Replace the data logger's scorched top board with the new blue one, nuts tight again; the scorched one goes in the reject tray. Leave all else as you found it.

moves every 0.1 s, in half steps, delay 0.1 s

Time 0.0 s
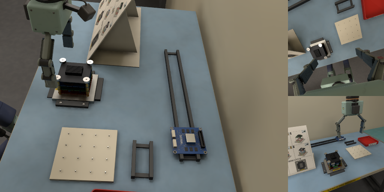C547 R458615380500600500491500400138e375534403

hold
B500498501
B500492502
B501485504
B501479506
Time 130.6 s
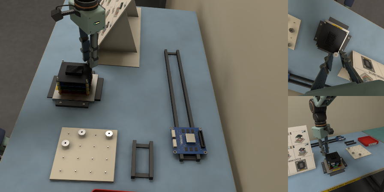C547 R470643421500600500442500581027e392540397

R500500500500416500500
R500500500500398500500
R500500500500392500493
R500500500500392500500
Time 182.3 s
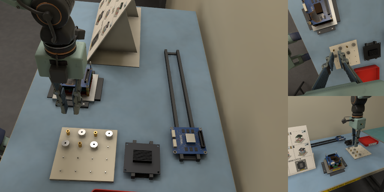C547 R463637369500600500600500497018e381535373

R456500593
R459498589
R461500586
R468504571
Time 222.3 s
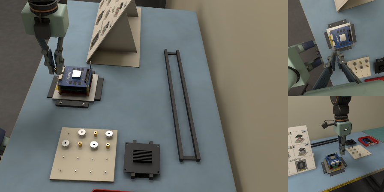C547 R449635400500600499600500497007e369533380

hold
R499500502
hold
hold
hold
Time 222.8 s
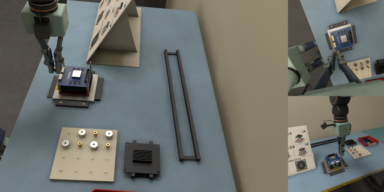C547 R448635401500600500600500497007e369533380

hold
R500504500500500503500
R502508501501500506500
R503510500499500507500
R501510498
R500510500
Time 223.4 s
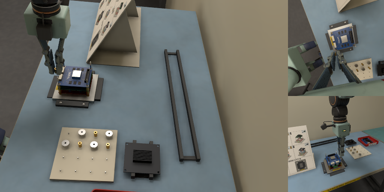C547 R448636401496600500600504497007e372533381

R500512500
R500512500
R500510500
R500510500
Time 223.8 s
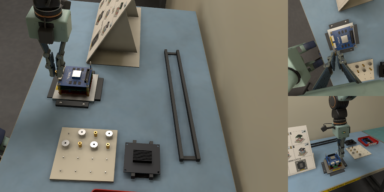C547 R448639401496600500600504497007e373534381

R500512500
R500512500
R500510500
R502508501
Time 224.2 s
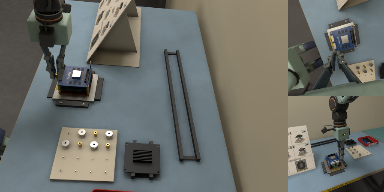C547 R448641401496600500600504497007e375534381

R502508501
R500510500
R500510500
R500508500
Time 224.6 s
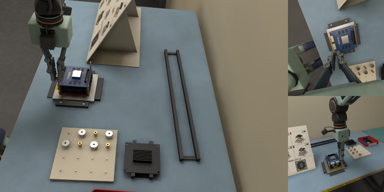C547 R448643401496600500600504497007e375534381

R500508500
R500510500500500497500
R499510502501500496500
R497508500501500496500
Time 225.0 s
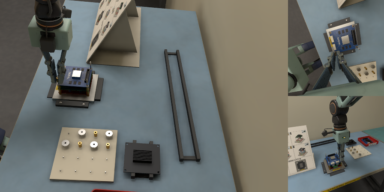C547 R448645401497600500600503497007e376534382

R497508500501500496500
R499510502
R500508500
hold
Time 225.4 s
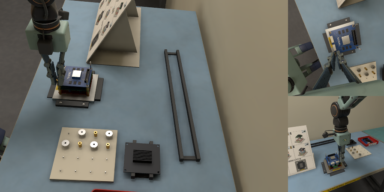C547 R448647401500600500600500497007e374534381

hold
hold
R499500502500500500510
hold
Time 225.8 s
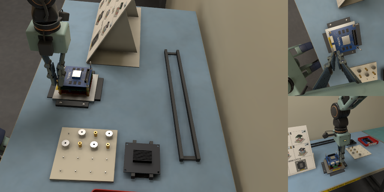C547 R448648401500600500600500497008e375534381

R500500500
hold
R500496500
R500486500
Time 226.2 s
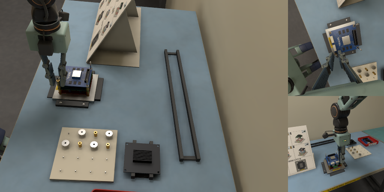C547 R448648401500600500600500497018e375534381

R500476500
R500470500
R507468491
R520464478
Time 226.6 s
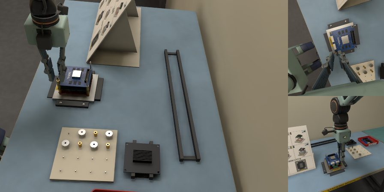C547 R448642401500600500600500497018e372533381

R536470460
R552484439
R561498428
R563502425
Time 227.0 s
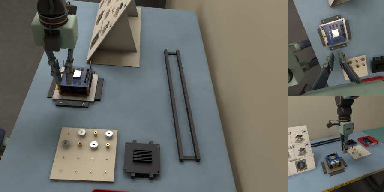C547 R457637390500600500600500497018e375534380

R561502428
R562500427
R561508428
R558522431
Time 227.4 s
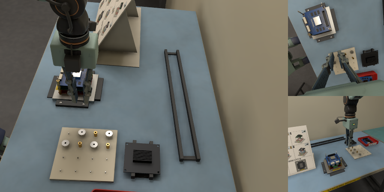C547 R471637374499600501600501497018e387537379

R547540446
R530558465
R513558483e530514503
R504542495
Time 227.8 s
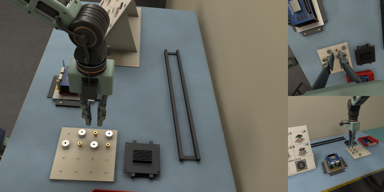C547 R480647363499600501600501497018e400541376

R500522503
R500510500
R500506500
hold
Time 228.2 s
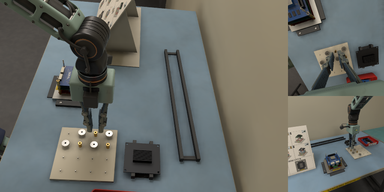C547 R480652363500600500600500497018e403543377

hold
hold
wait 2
R499516502
R497532500
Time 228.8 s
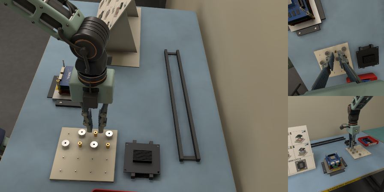C547 R480653363500600500600500497018e403543377

R497534500
R500528500
R500516500
hold
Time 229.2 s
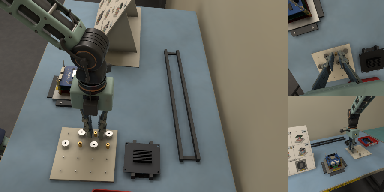C547 R480659363500600500600500497018e405544377

hold
R500500500500500500482
hold
hold
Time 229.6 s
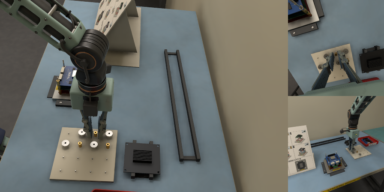C547 R479660363500600500600500497014e405544376

hold
hold
hold
hold
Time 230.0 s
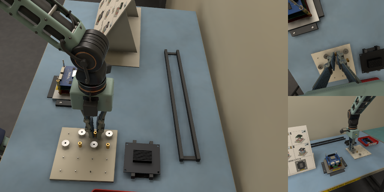C547 R479660363500600500600500497008e405544376

hold
R500486500
R500468500
R500446500
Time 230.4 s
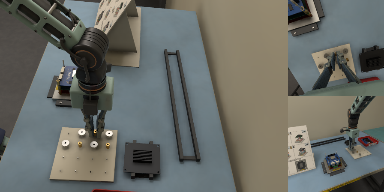C547 R479657363500600500600500497008e405544377

R502428501
R498412509
R493410525
R484438556
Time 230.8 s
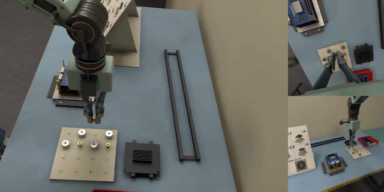C547 R479641365500600500600500497008e399541377

R478470584
R474490596
R474498599
R476500593
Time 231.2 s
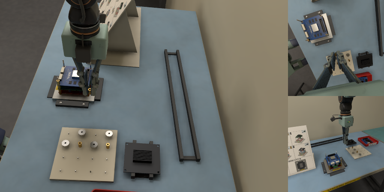C547 R474634383500600500600500497008e391538380

R477502586
R482502559
R489504534
R496502515
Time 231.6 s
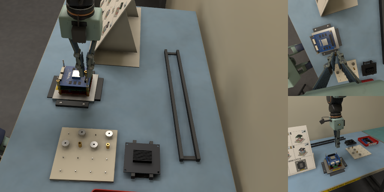C547 R470635399500600500600500497008e388537384

R499500507
R500500503
hold
hold
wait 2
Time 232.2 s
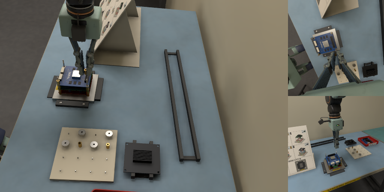C547 R470635400500600500600500497008e388537384

R500502500498500499500
R500504500498500496500
R500506503499500494500
R499508502502500494500
R498512499501500496500
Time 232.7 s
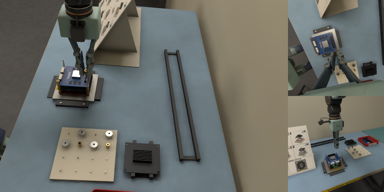C547 R470636401502600500600498497008e387537384

R500512497
R500512500
R500510500
R500510500
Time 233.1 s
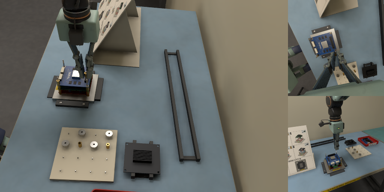C547 R469638400504600500600496497008e386536384

R500510500
R500512500
R500512500
R500510500
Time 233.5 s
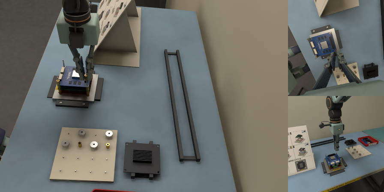C547 R469641400504600500600496497008e387537384

R497510500
R497510500
R497508500
R498510499
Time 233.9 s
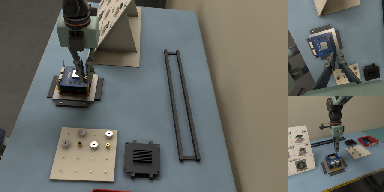C547 R469643401505600500600495497008e388537384

R497510500
R498510499
R500508500499500504500
R500510500499500507500
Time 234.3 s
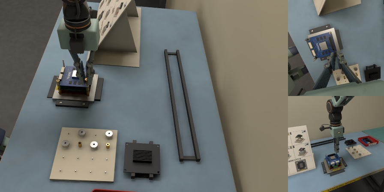C547 R469645401505600500600495497008e389537384

R500512500501500506500
R503510500500500503500
R500510500
R500508500
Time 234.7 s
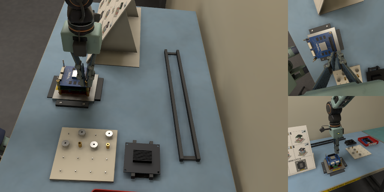C547 R470647400500600500600500497008e392538385

hold
hold
R500500500500500500510
hold
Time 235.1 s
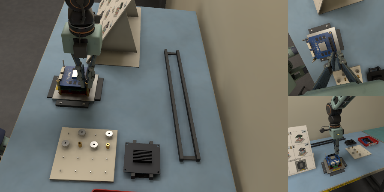C547 R470648400500600500600500497008e393539385

hold
hold
R500494500
R500486500
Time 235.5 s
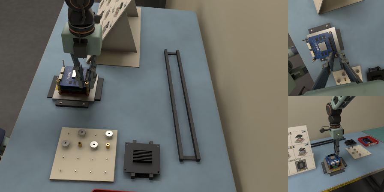C547 R470648400500600500600500497018e393539385

R500476500
R500472500
R501466488
R503462464
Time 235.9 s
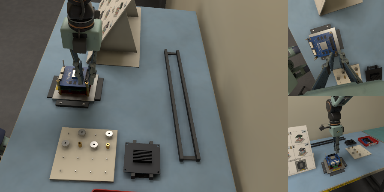C547 R470643400500600500600500497018e391538385

R500470434
R501486410
R501498397
R501502392
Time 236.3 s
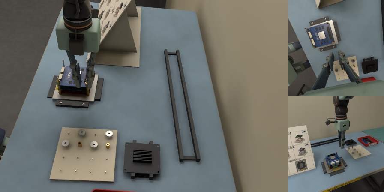C547 R470637387501600500600499497018e388537381

R502504393
R501512397
R502532413
R500558442
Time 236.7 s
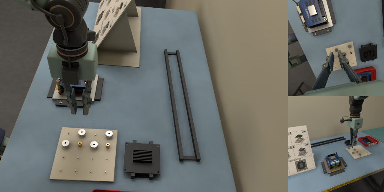C547 R470638364500600500600500497018e389537376

R499566469499500502500
R500548490
R501528498
R499514502e505502509
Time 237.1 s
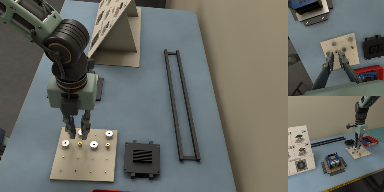C547 R470650355499600500600501497018e395539374

R500506500
hold
hold
hold
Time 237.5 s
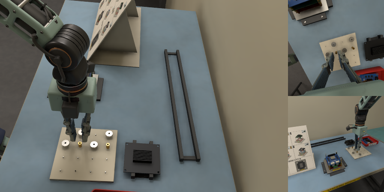C547 R470652355500600500600500497018e396540375

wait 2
R500516500
R500532500
R500534500
R499528502
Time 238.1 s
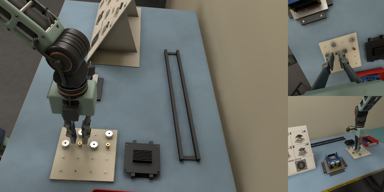C547 R470656355500600500600500497018e398540375

R500516500
hold
hold
R500500500500500500482
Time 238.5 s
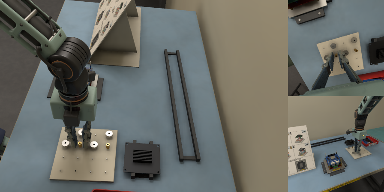C547 R470660355500600500600500497018e399541375

hold
hold
hold
hold
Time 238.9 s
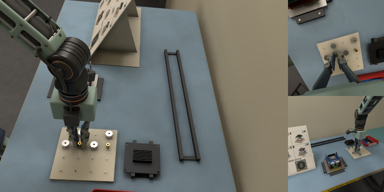C547 R470660355500600500600500497009e399541375

hold
hold
hold
R500486500
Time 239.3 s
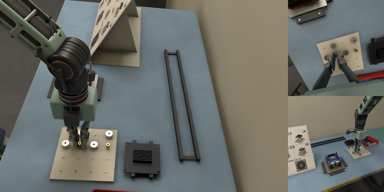C547 R470660355500600500600500497008e399541375

R502468501
R502444501
R499426504
R498414522500500500500
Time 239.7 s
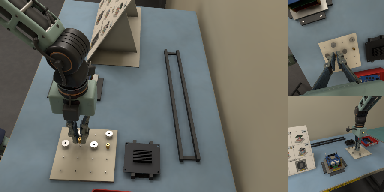C547 R470653356500600500600500497008e396540375

R498416544
R500442571
R501468594
R502488605
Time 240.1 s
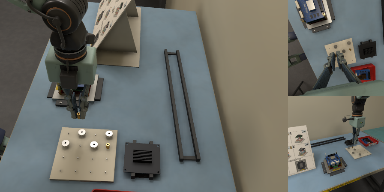C547 R470636365500600500600500497008e388537377

R499498608
R501502607
R501502607
R501502607
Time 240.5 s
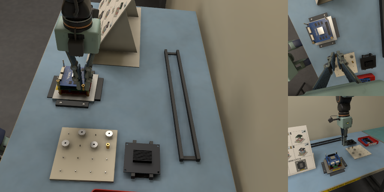C547 R470634388500600499600500497008e387537382

R499500606
R499500603
R500500591
R501502564
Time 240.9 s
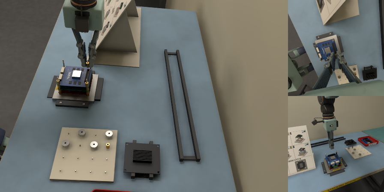C547 R470634412499600499600500497008e391538387

R499504537
R499502517
R499500507
hold
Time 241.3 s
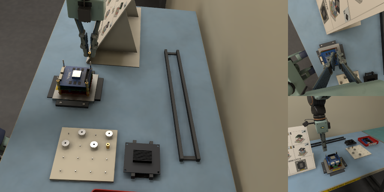C547 R470635422500600500600500497008e393539390

hold
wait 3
R500502500
R501504498500500503500
R501508498501500506500
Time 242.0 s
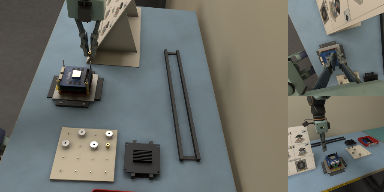C547 R470635422499600500600501497008e393539390

R503510500501500506500
R502510501499500504500
R500510500
R500512500
